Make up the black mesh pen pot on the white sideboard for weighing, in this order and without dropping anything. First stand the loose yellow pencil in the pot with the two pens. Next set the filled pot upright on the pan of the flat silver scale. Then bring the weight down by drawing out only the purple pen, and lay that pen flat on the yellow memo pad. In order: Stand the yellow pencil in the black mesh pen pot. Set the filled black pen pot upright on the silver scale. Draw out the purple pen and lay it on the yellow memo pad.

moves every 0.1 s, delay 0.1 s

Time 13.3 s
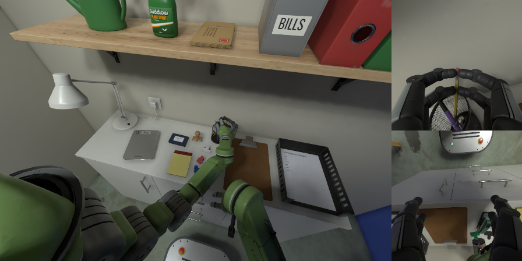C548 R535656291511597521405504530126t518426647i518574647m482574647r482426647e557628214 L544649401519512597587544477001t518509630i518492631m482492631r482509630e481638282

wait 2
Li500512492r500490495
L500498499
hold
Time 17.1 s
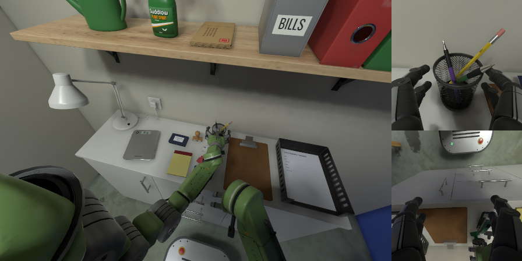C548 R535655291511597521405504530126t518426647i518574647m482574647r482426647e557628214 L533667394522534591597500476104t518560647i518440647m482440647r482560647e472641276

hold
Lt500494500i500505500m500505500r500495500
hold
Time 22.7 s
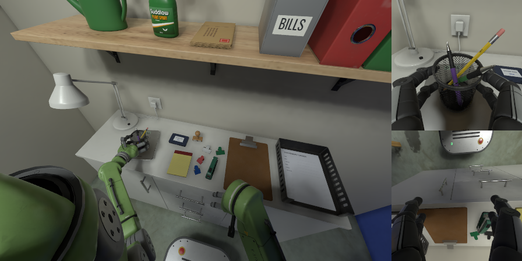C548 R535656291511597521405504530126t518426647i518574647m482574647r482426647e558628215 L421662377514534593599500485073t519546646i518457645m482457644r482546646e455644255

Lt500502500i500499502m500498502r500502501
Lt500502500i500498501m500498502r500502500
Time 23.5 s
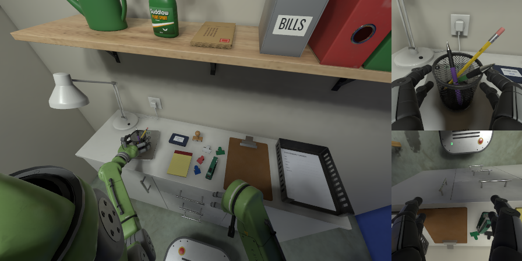C548 R535655291511597521405504530126t518426647i518574647m482574647r482426647e558628214 L421663377514534593599500485099t519558647i518443647m482443647r482558647e455644255

hold
hold
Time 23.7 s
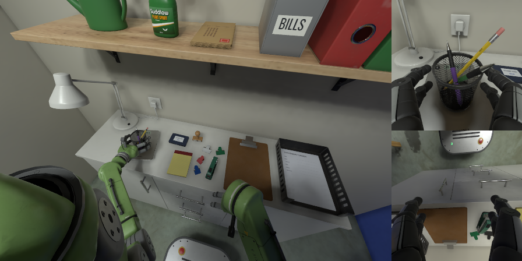C548 R535655291511597521405504530126t518426647i518574647m482574647r482426647e558628214 L421663377514534593599500485100t519558647i518442647m482442647r482558647e455644255

hold
hold
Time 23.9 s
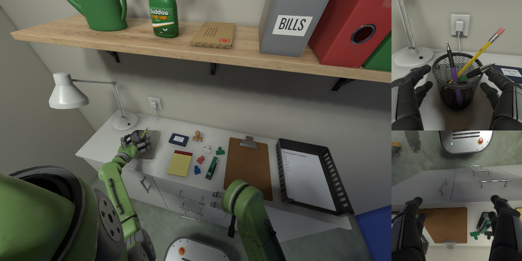C548 R535655291511597521405504530126t518426647i518574647m482574647r482426647e558628214 L421663377514534593599500485100t519558647i518442647m482442647r482558647e455644255

L500499499
L500499498
hold
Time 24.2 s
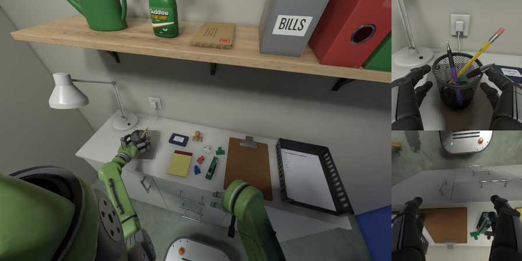C548 R535655291511597521405504530126t518426647i518574647m482574647r482426647e558628214 L421663377514534593599500485100t519558647i518442647m482442647r482558647e455644254

L500499495
L499498491
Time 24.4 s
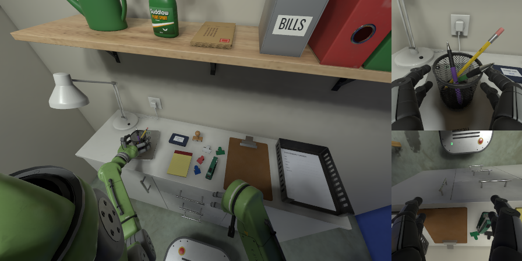C548 R535655291511597521405504530126t518426647i518574647m482574647r482426647e558628214 L421662376514534593599500485100t519558647i518442647m482442647r482558647e456644254

L497496481
L496492472
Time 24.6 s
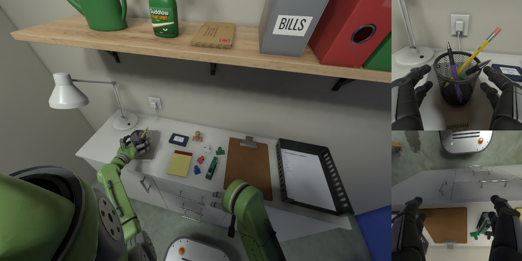C548 R535656291511597521405504530126t518426647i518574647m482574647r482426647e558628214 L421662373514534593599500485100t519558647i518442647m482442647r482558647e457644252

L496486467
L496480468
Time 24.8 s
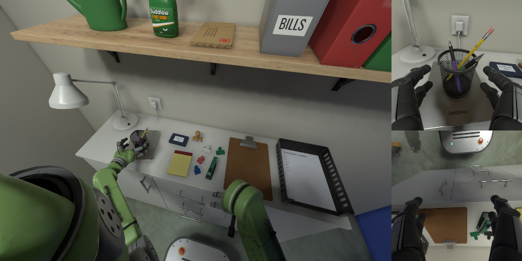C548 R535655291511597521405504530126t518426647i518574647m482574647r482426647e558628214 L420659366514534593599500486100t519558646i518442647m482442647r482558647e460643249

L497481476
L498485485
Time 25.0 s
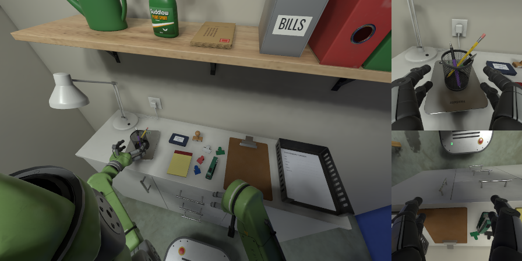C548 R535655291511597521405504530126t518426647i518574647m482574647r482426647e557628215 L419655361514534593599500486100t519558646i518442647m482442647r482558647e463642247

L499492494
L499497498
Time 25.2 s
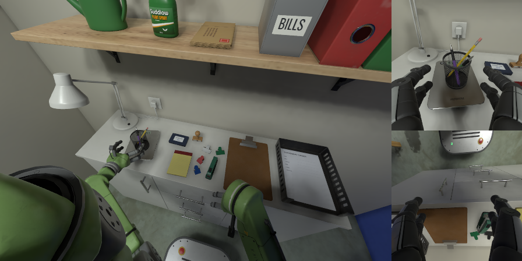C548 R535655291511597521405504530126t518426647i518574647m482574647r482426647e557628215 L419653359514534593599500486100t519558646i518442647m482442647r482558647e464642246

hold
hold
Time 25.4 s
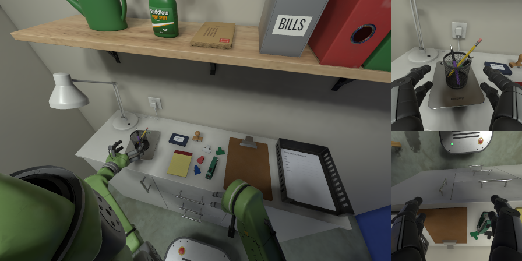C548 R535655291511597521405504530126t518426647i518574647m482574647r482426647e558628215 L419653359514534593599500485100t519558646i518442647m482442647r482558647e464642246

hold
hold
L501500500
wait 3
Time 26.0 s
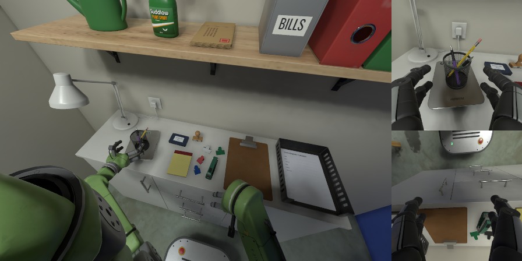C548 R535655291511597521405504530126t518426647i518574647m482574647r482426647e558628214 L419653359514534593599500485100t519558646i518442647m482442647r482558647e464642246

L501493500498498501500t500493500i500505500m500505500r500494500
L502485501495495501500t500488500i500510500m500511500r500489500
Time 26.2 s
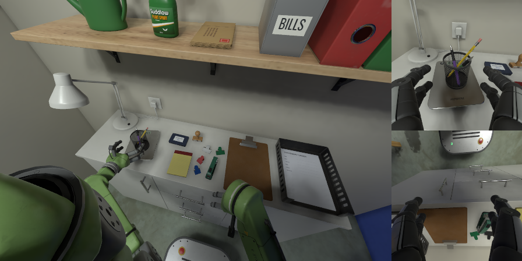C548 R535655291511597521405504530126t518426647i518574647m482574647r482426647e558628214 L419653359513535593599500486098t519557647i518443647m482443647r482557647e464641246

L503476503491491500500t500488500i500511500m500512500r500488500
L504471505489489500500i500511498m500512497r500488496
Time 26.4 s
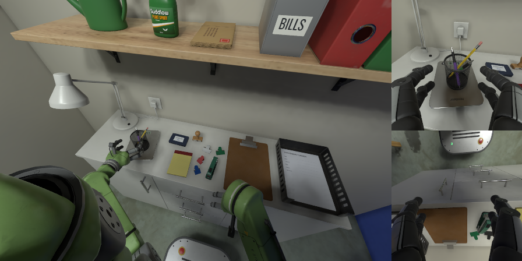C548 R535655291511597521405504530126t518426647i518574647m482574647r482426647e558628214 L419648360507541591600500492082t519548647i518450647m482451647r482549646e463640245

L504470508488488501500t500496500i500511492m500512491r500488490
L503472510488487501500t500497498i500512487m500513486r500487485
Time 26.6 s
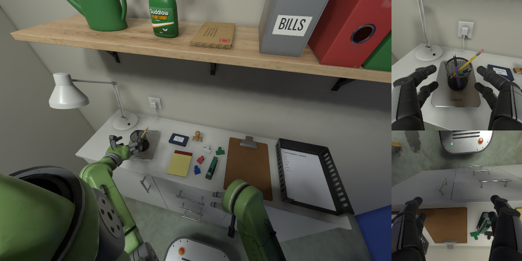C548 R535655291511597521405504530126t518426647i518574647m482574647r482426647e557628215 L420643361499548587600500501072t519545647i518457644m482459644r482541643e461638246

L502475513488486501500t500495495i500512486m500511487r500488488
L502480515487486501500t500493491i500511491m500510492r500489493
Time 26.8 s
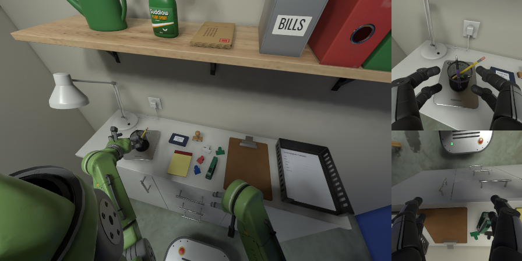C548 R535655291511597521405504530126t518426647i518574647m482574647r482426647e557628215 L420637364491556582599501510060t519542644i518466635m482467634r482532633e458636250

L501485518487486501500t500491488i500511496m500510497r500490498
L500489520487486501500t500489489i500510499m500510499r500489499e487489541
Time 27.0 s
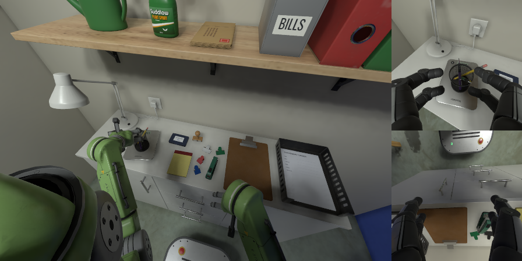C548 R535655291511597522405504530126t518426647i518574647m482574647r482426647e558628215 L420634367482563575598504520048t519536638i518472631m482473631r482526631e455633257

L500494523488486501500t500491493i500506500m500505500r500495500e490488544
L500499526488486501500t500493497i500505500m500505500r500495500e494486547
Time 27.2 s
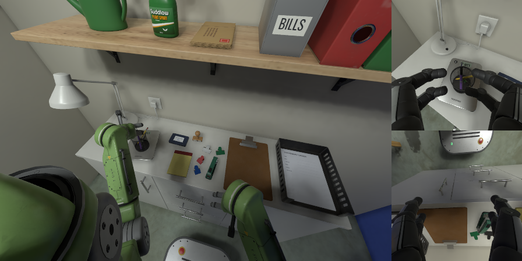C548 R535656291511597521405504530126t518426647i518574647m482574647r482426647e558628214 L420633372474569567595507530036t519530631i518477631m482478631r482521630e452631267

L500506529487486501500t500494499i500504500m500504500
L499510532487487501500t500495500m500503500
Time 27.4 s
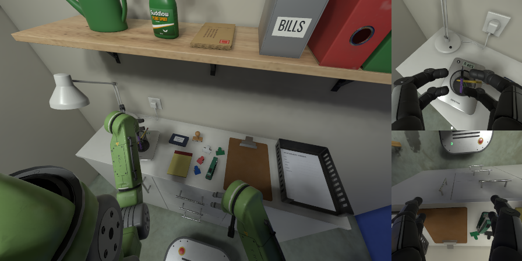C548 R535656291511597522405504530126t518426647i518574647m482574647r482426647e558629214 L419635378467575557592511538031t519526631i518479631m482480631r482519631e452628277

L499514532489488501500t500493500
L498515529491490501500t500497500i500503499m500503499r500497499
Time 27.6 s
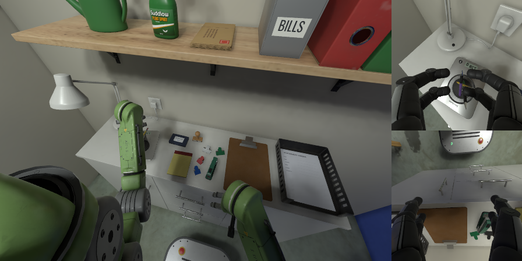C548 R535656291511597522405504530126t518426647i518574647m482574647r482426647e558629214 L419638384462579547588515545025t519522631i518481631m482481631r482518631e451624287

L498513521493493500500i500501500m500501500r500501500
L499509514496495500500t500500499i500502499m500502499r500499499
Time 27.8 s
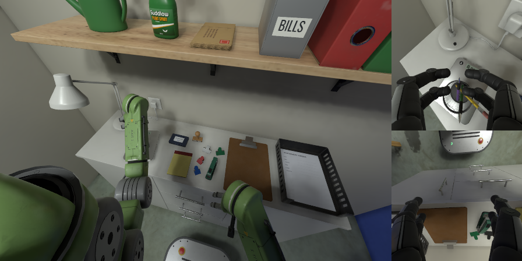C548 R535656291511597521405504530126t518426647i518574647m482574647r482426647e558629214 L418641389459582540585518549023t519521631i518482630m482483630r482517630e451621293

L500505506t500498500i500499500m500499500r500501500
hold
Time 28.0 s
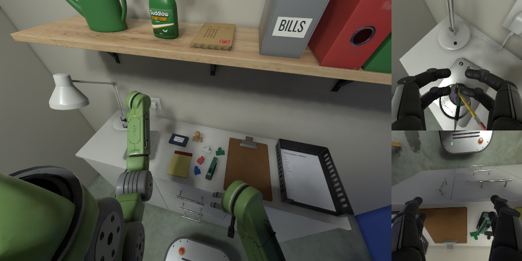C548 R535656290511597521405504530126t518426647i518574647m482574647r482426647e558629214 L418643391458582538584519551022t519520630i518483630m482483630r482518630e452620296

hold
hold
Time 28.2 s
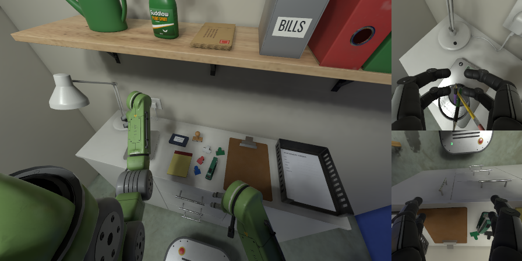C548 R535656291511597521405504530126t518426647i518574647m482574647r482426647e558629214 L418643391458582538584519551021t519519630i518482630m482482630r482518630e452620296

L498507498
L496514498
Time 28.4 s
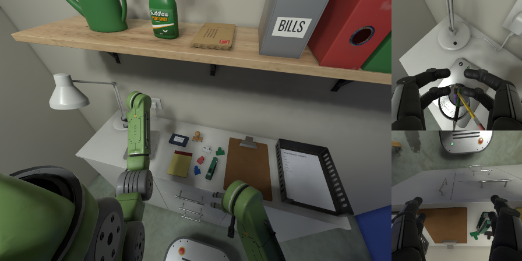C548 R535656291511597521405504530126t518426647i518574647m482574647r482426647e558629214 L418644391458582539584519551021t519519630i518482630m482482630r482518630e451621296

L495516498499501500500
L496512499
